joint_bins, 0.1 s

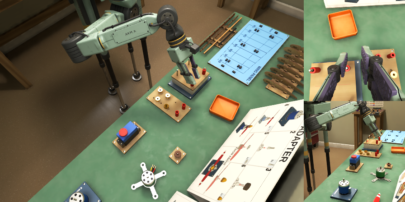R joints 63 101 -65 120 87 -84 -129, 735 12 993, 54 10 -84, 16 -99 -1, 26. Torso joints 590. Camera 1095 -364 1648, -47 24 -85, 56 83 -8

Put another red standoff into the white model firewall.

132 128 124 123 126 130 126 54 127
